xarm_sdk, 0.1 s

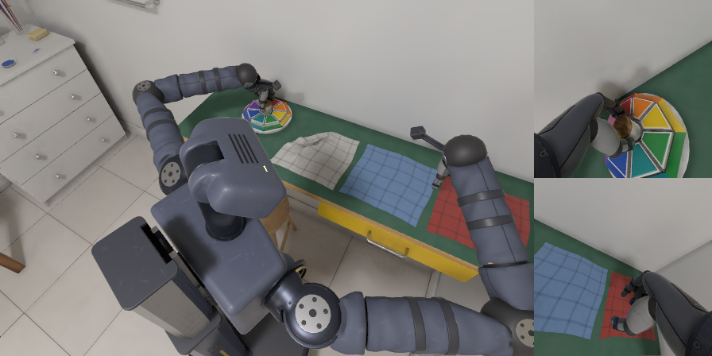R 576 -220 997, 0 0 -100, 100 0 0, 25, tips 15 19 125, 15 75 126, 7 44 74, -10 40 66, -21 39 60. L 535 437 889, 0 0 -100, -92 -40 0, 34, tips 15 -20 124, 24 -69 125, 6 -70 125, -10 -43 56, -22 -41 51. Base. Camera -58 -277 1643, 37 47 -80, 74 -67 -5
right.set_servo_cartesian([576.3, -220.3, 997.4, -179.8, 0.3, 90.2])
right.set_gripper_position(224)
right.move_thumb(14.8, 18.9, 124.6)
right.move_index(15.1, 74.8, 125.8)
right.move_middle(6.6, 43.6, 73.7)
right.move_ring(-9.8, 40.3, 65.9)
right.move_little(-21.4, 39.3, 59.6)
left.set_servo_cartesian([534.6, 436.8, 889.5, -180.0, -0.2, -66.4])
left.set_gripper_position(298)
left.move_thumb(15.0, -20.5, 124.3)
left.move_index(23.6, -68.7, 125.4)
left.move_middle(6.1, -69.5, 125.0)
left.move_ring(-10.0, -43.3, 55.6)
left.move_little(-21.8, -41.5, 51.4)
base.move(0.0, 0.0, 0.0)

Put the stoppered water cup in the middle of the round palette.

right.set_servo_cartesian([576.2, -220.6, 997.3, -179.8, 0.3, 90.2])
right.set_gripper_position(226)
right.move_thumb(14.7, 19.0, 124.6)
right.move_index(15.1, 74.7, 125.8)
right.move_middle(6.6, 43.6, 73.1)
right.move_ring(-9.9, 40.4, 65.6)
right.move_little(-21.2, 39.3, 59.7)
left.set_servo_cartesian([534.7, 436.9, 887.3, -180.0, -0.2, -66.5])
left.set_gripper_position(167)
left.move_thumb(16.3, -32.8, 122.0)
left.move_index(22.7, -62.6, 123.3)
left.move_middle(6.1, -63.1, 122.9)
left.move_ring(-10.1, -43.6, 55.4)
left.move_little(-21.2, -40.6, 52.3)
base.move(-0.1, 0.0, 0.0)
